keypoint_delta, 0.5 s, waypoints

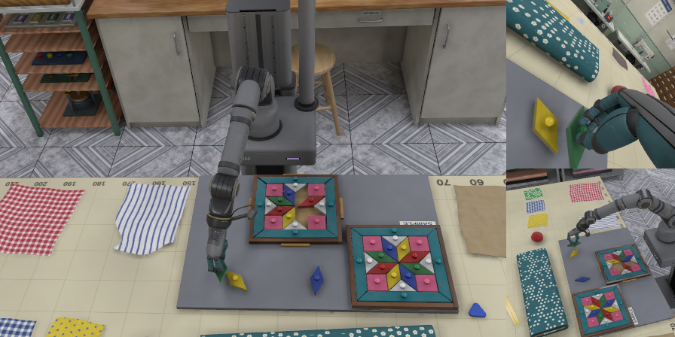R -169 1193 837, 0 100 0, -37 0 -93, 8, tips 12 29 104, 21 49 105, 6 50 106. Base. Camera 1270, -5 71 70, 100 7 0

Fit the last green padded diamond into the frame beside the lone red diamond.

R644495623487501494518501507t501504498i499498499m500498499 B500500500
